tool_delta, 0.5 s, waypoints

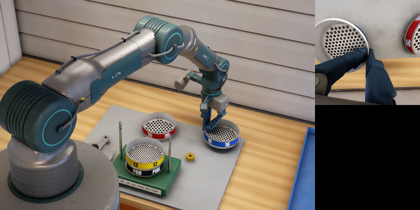R 200 1153 1430, -1 100 0, -76 -1 65, 2. Base. Camera 1203, 1 60 80, 100 -2 0

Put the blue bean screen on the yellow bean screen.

R561511381501500563498 B500500500
